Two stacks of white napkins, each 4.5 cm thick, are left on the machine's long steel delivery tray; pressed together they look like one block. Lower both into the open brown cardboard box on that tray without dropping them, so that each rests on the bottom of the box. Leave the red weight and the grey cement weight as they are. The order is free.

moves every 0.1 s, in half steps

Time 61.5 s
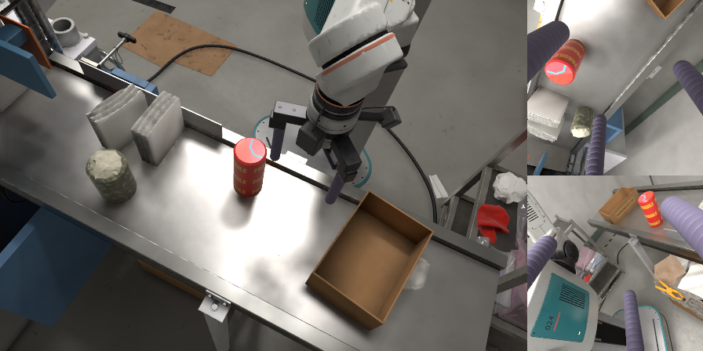C560 R475621480543524413416475452116e496623619 L531637334500600500531500405116e570573425

R503498500 L503498500500500500478
L495500507e484502506
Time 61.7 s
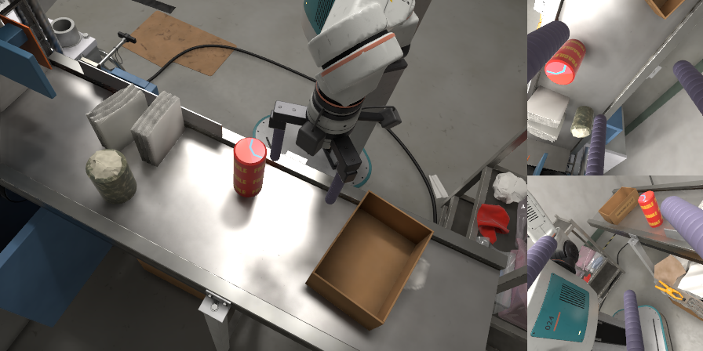C560 R475621480543524413416475452116e496623619 L531637334500600500531500405112e570573425

L483504517e466504519
L464510531497504500500e440510538
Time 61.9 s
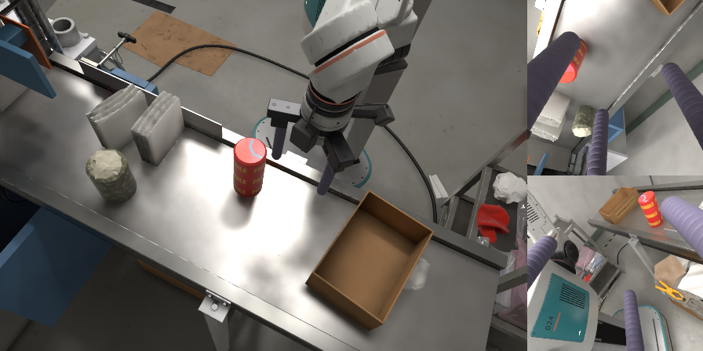C560 R475620480543524413416475452116e496623619 L528637336500600500530500405094e567573427

R500500503 L446514544497510500500e421516558
L432516553494518500500e429518564
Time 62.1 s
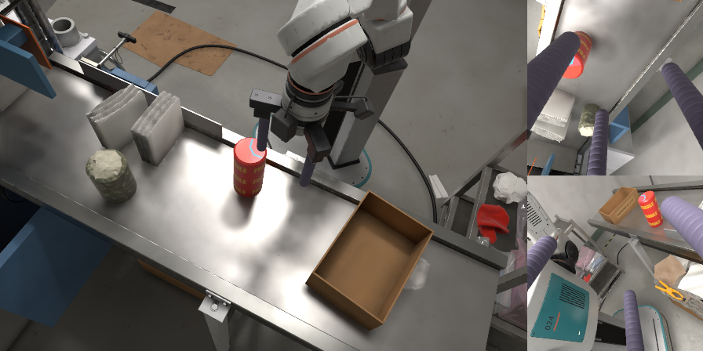C560 R475621480543524413416475452116e496623619 L521639342500600498525498403094e558575433

L428518557490524501500e456514562
L434516555487530500500e476510558
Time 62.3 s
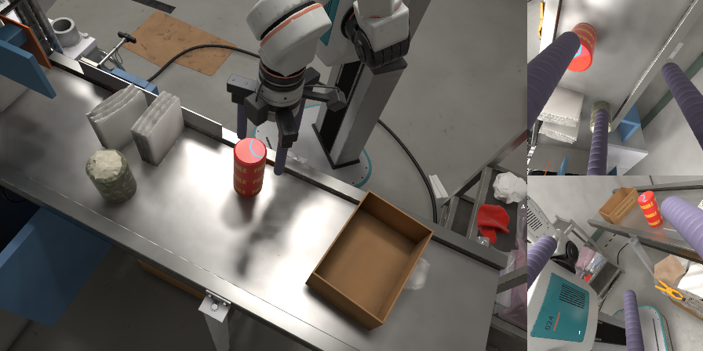C560 R475621480543524413416476452116e496623619 L512642348500600493515493401094e553576440

L441514548489532499500e482510550
L441516545489532499500e494506539
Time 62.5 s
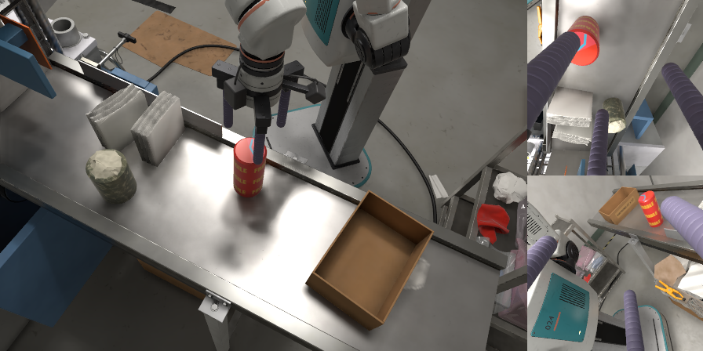C560 R475621480543524413416475452116e496623619 L505643353500599489502489401094e551577447

L440518544487532500500
L440514544487534500500e505500530
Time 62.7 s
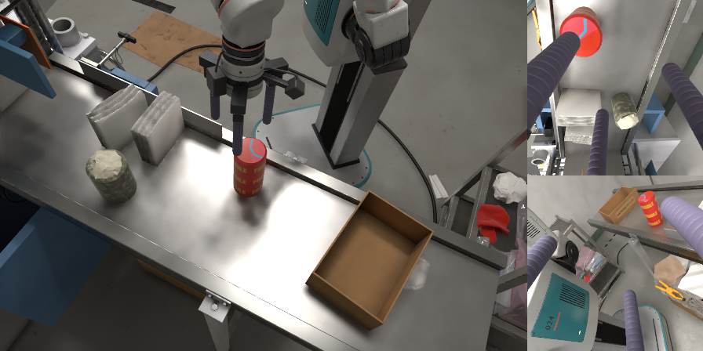C560 R475621480543524413416475452116e496623619 L498646358498599484490483402094e551578451

R503498500 L440514544489534499500e517494514
L440514544489532499500e522492504
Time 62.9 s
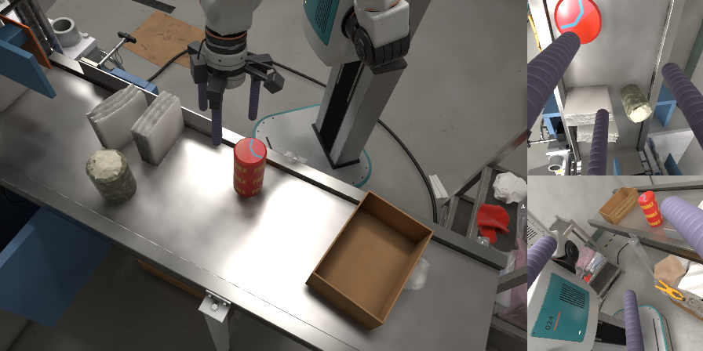C560 R475621480543524413416475452116e496623619 L491647363497598479477479405094e553577454

L442514542489532502500e512498511
L440514544489532502500e506500513
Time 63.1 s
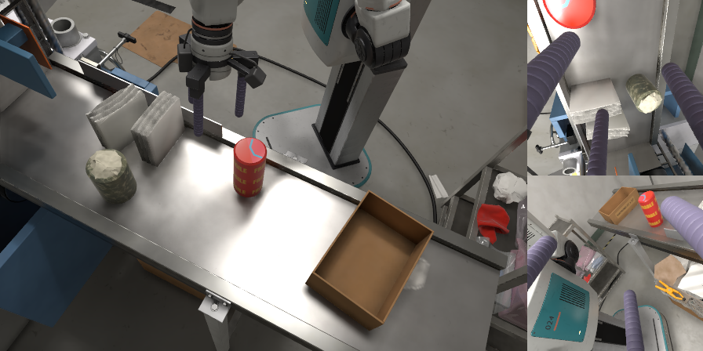C560 R475621480543524413416475452116e496623619 L484649368494597475465475410094e555577455

L439514545487532500500e510496499
L439514545487534500500e509496495
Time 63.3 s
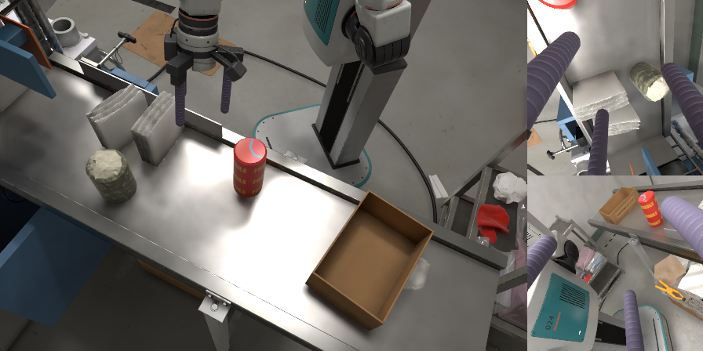C560 R475621480543524413416475452116e496623619 L476651374491595471454470417094e556576456

L440516544489534499500e505496490
L442516542489532499500e504496480
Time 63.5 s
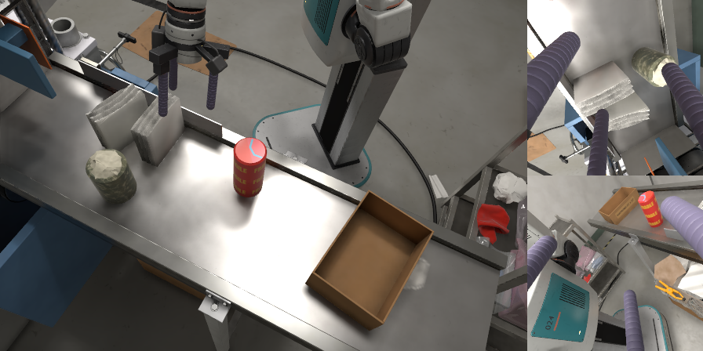C560 R475620480543524413416475452116e496623619 L469653379488594468443467425094e557576455

L440514544489532502500e501496480
L439514545489534502500e496500483
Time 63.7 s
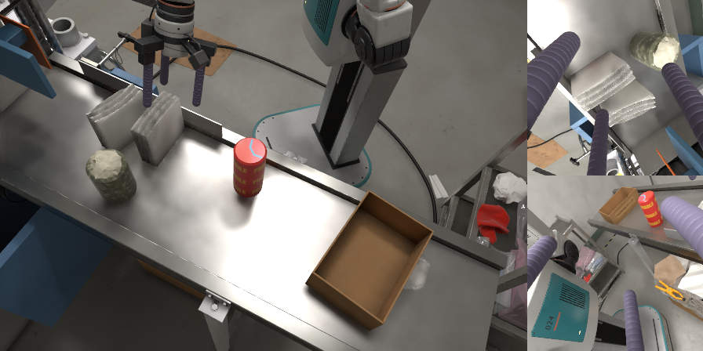C560 R475621480543524413416475452116e496623619 L462654384483592466434464434094e558576453

L440514547487534500500e489502481
L439514545487532500500e482506489
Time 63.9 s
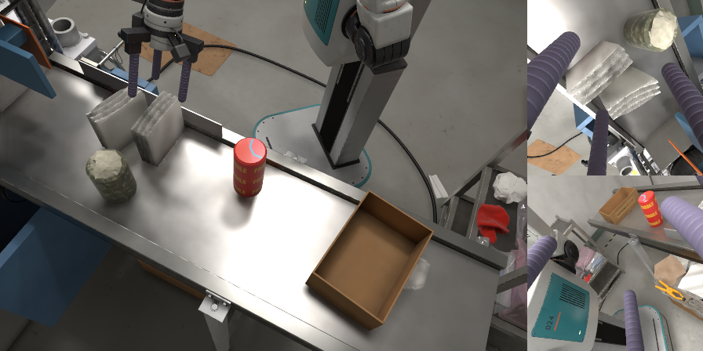C560 R475621480543524413416475452116e496623619 L455656389479591463426461445094e557576452

L439514545487532500500e477506486
L436518548489532499500e471508485
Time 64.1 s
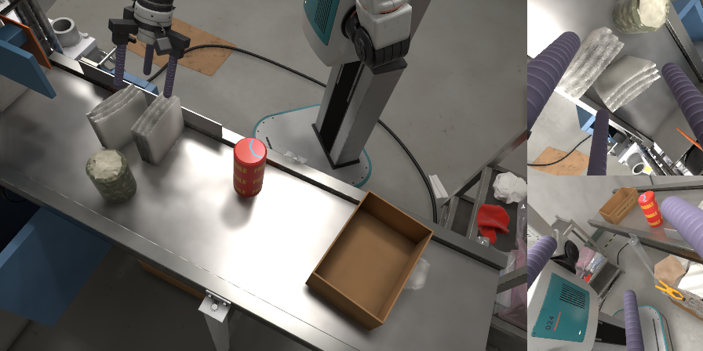C560 R475620480543524413416475452116e496623619 L448658394475589462420459457094e555576450

L429520553490530501500e463512482
L428526551493524501500e454518484
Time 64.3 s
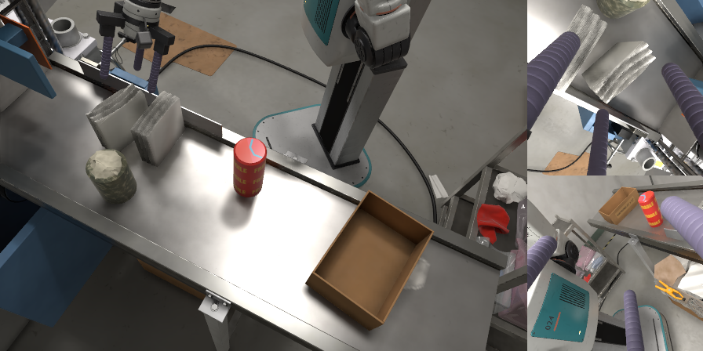C560 R475621480543524413416475452116e496623619 L439661401471588461415458468094e551577449

L431530546494516502500e450522482
L448532534496510501500e456522483
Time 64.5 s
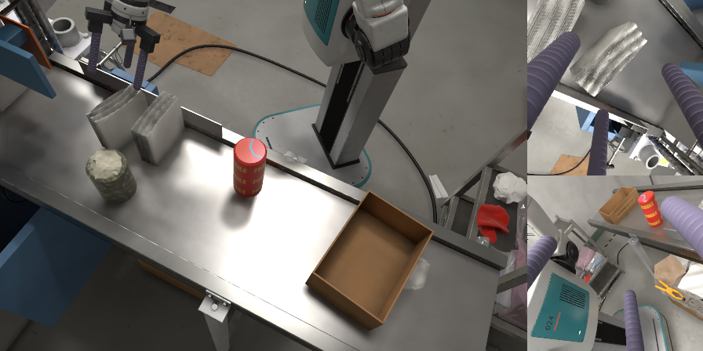C560 R475621480543524413416475452116e496623619 L431665405469587461414457473094e546580447

L471528515
L489518502
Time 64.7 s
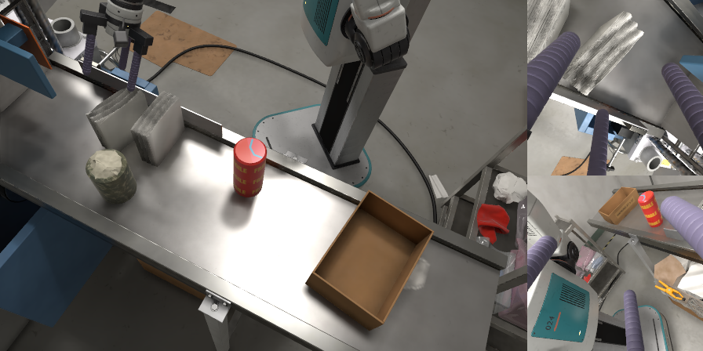C560 R475621480543524413416475452116e496623619 L429668407469587461413457474094e542582446

L499506498
hold
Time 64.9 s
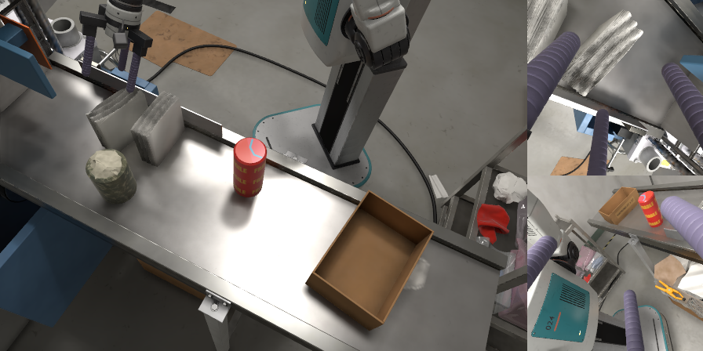C560 R475621480543524413416475452116e496623619 L428668407469587461414457474094e541582446

L504498499
hold
hold
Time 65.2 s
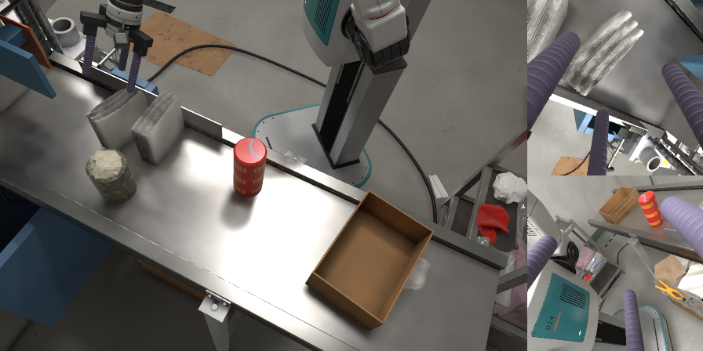C560 R475621480543524413416475452116e496623619 L428668407469587461414457474094e542582446

hold
L507496496
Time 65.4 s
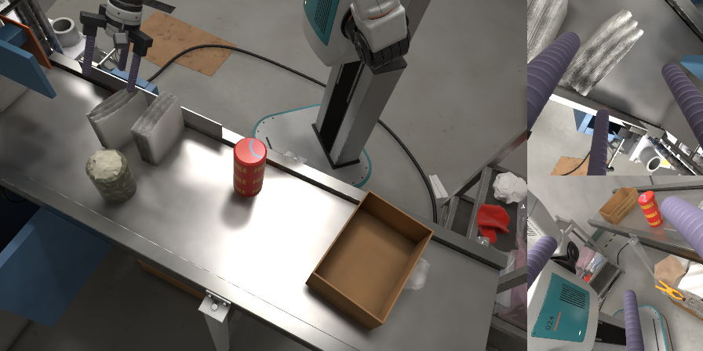C560 R475621480543524413416475452116e496623619 L428668407469587461414457474094e542582446

hold
hold
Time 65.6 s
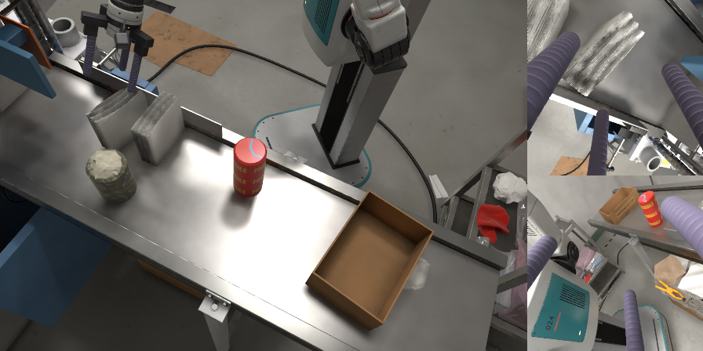C560 R475621480543524413416475452116e496623619 L429668406468587461414457474094e542582446

hold
L500502497
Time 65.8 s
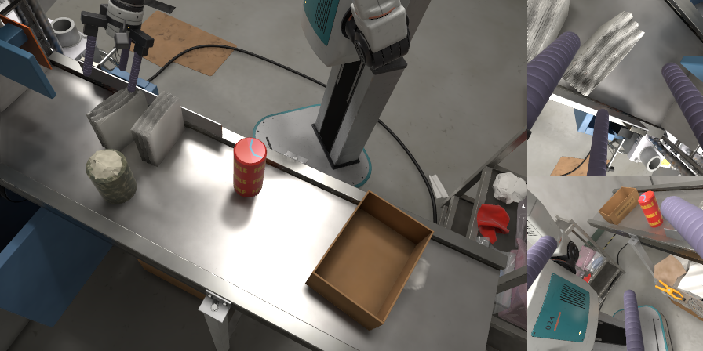C560 R475621480543524413416475452116e496623619 L429668406468587461414457474094e542582446

L499514493500504500500
L497528487500506500500
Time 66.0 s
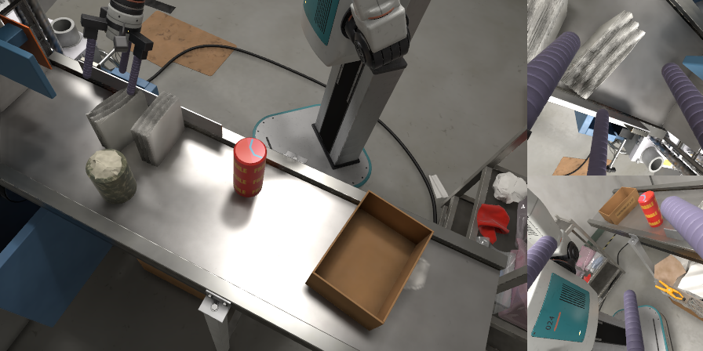C560 R475621480543524413416475452116e496623619 L428670406468587462413457476094e541582445

L493548482501506502500
L489566481
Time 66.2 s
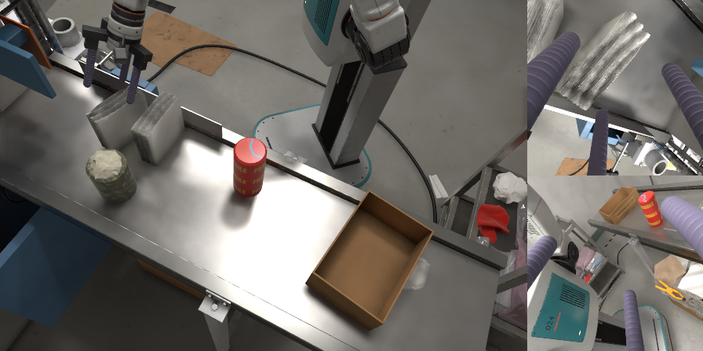C560 R475621480543524413416475452116e496623619 L427677403467587463413457477094e539583444

L489568481500502500500
L490562485
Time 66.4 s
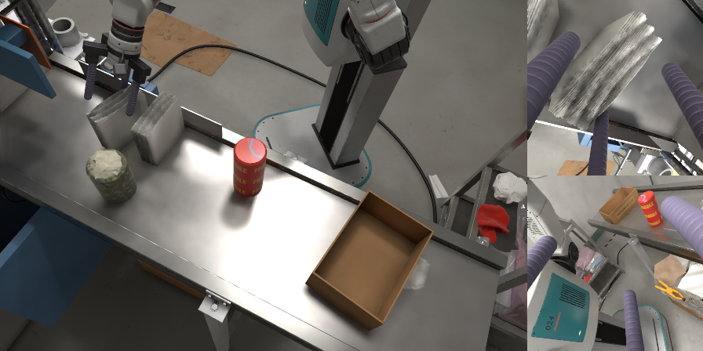C560 R475621480543524413416475452116e496623619 L425684401467587463412457477094e535586442

L494546490
L498530491
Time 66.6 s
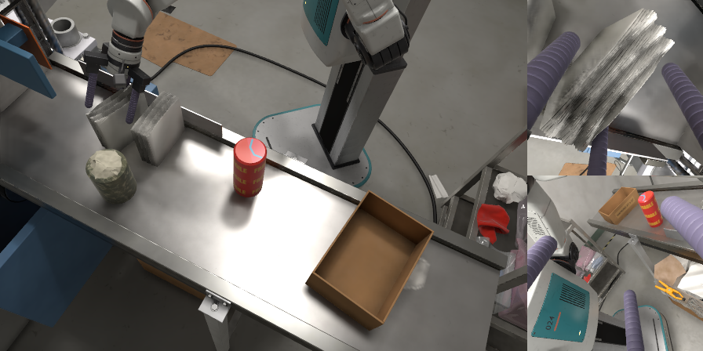C560 R475621480543524413416475452116e496623619 L424689401467587463412457477094e532588442

L500512494
hold
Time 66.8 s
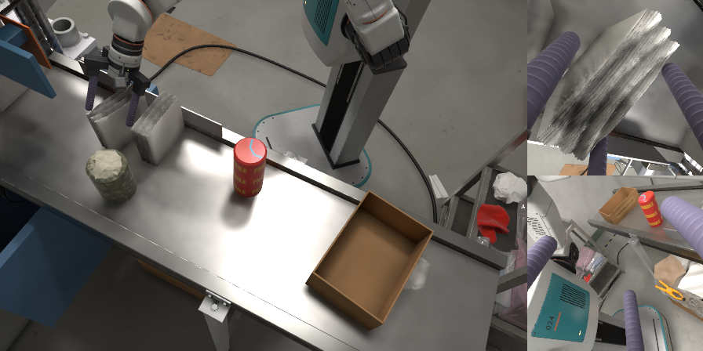C560 R475621480543524413416475452116e496623619 L424690400467587463413457478094e531589442

hold
L503498500500500500460
L503498500500500500460
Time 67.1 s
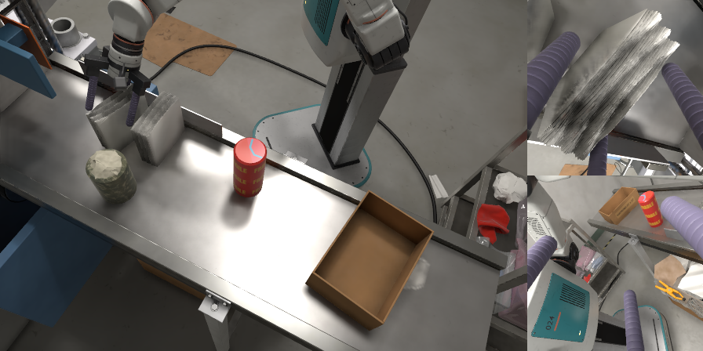C560 R475621480543524413416475452116e496623619 L424690400467587463412457478094e531589442

L502500499500500500460
L503498497500500500461
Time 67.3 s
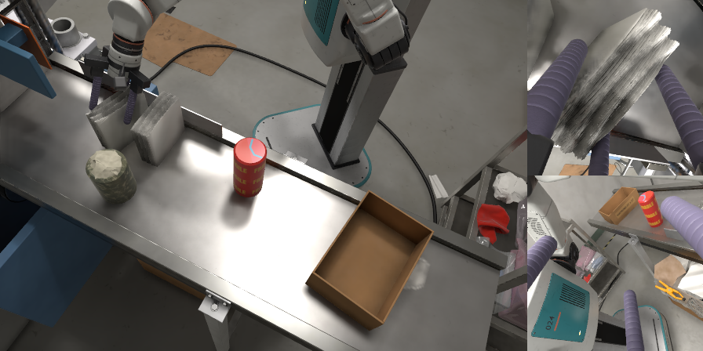C560 R475621480543524413416475452116e496623619 L424690400467587463412457478065e531589442

L503498497
hold
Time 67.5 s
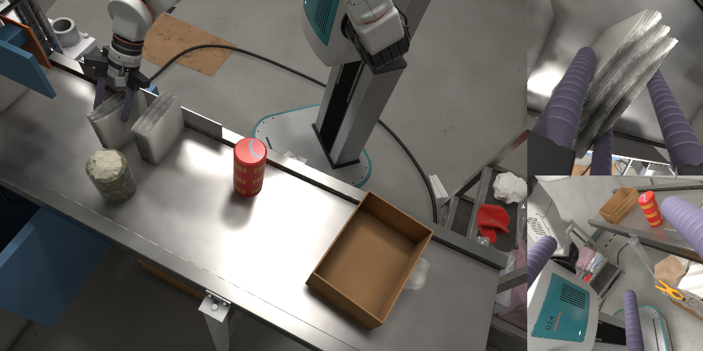C560 R475621480543524413416475452116e496623619 L424690400467587463412457478057e531589442

hold
hold
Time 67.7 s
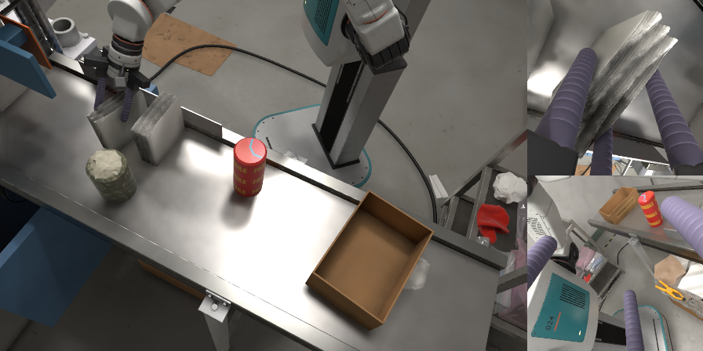C560 R475621480543524413416475452116e496623619 L424690400467587463412457478056e531589442

L503498500501500502491
Le497500484
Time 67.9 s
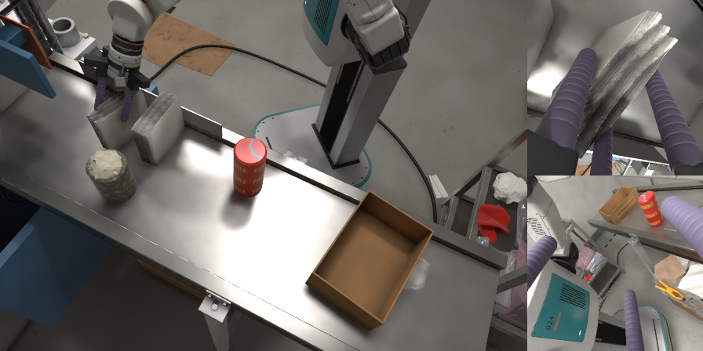C560 R475621480543524413416475452116e496623619 L424690400467587463413457477056e531589442

Le498500467
Le499502456
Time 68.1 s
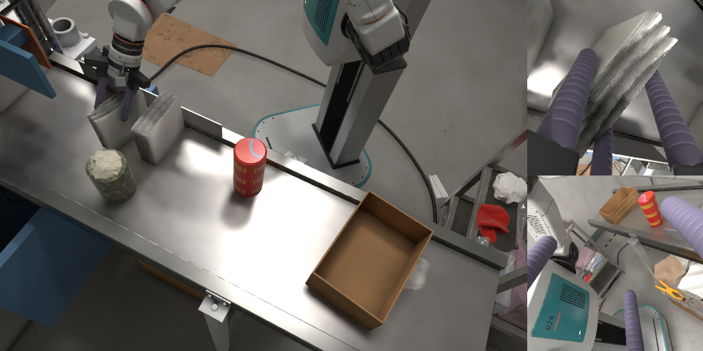C560 R475620480543524413416475452116e496623619 L424690400467587463413457477055e532588439

L503500497e499504453
L503500497500500500504e499506453
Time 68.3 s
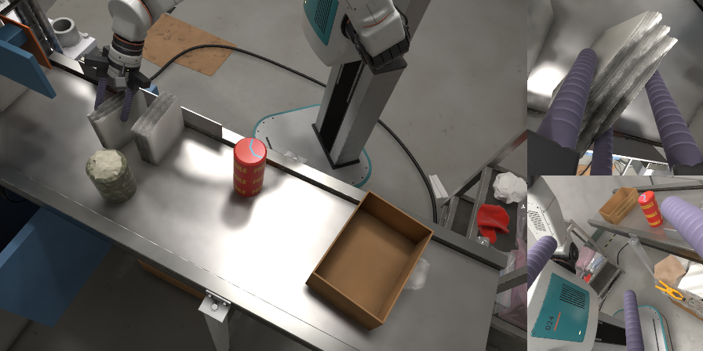C560 R475621480543524413416475452116e496623619 L424690400467587463413457477055e532588434

Le499508453
Le498508452
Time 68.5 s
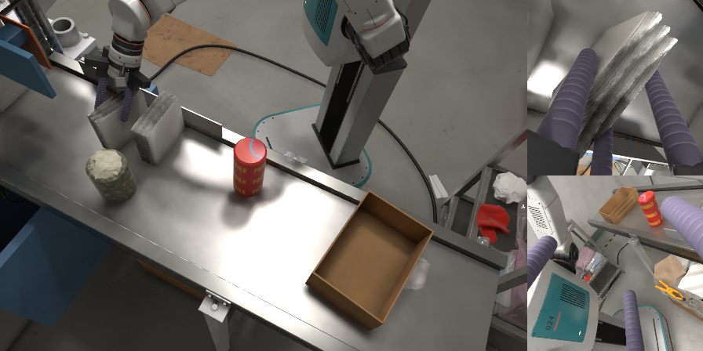C560 R475621480543524413416475452116e496623619 L424690400467587463413457478055e533588429

Le498510452
Le498514452
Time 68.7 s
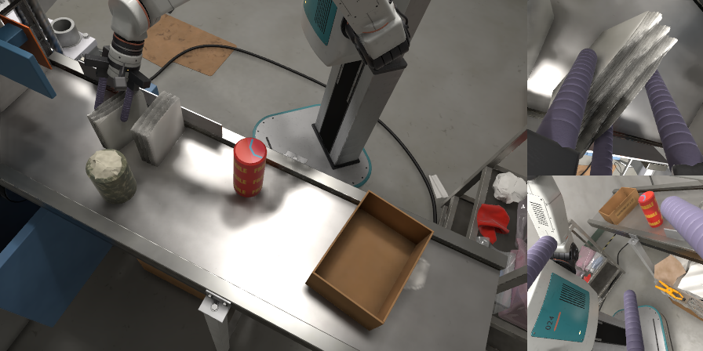C560 R475620480543524413416475452116e496623620 L424690400467587463413457478055e533589424

Le498516449
Le497518447
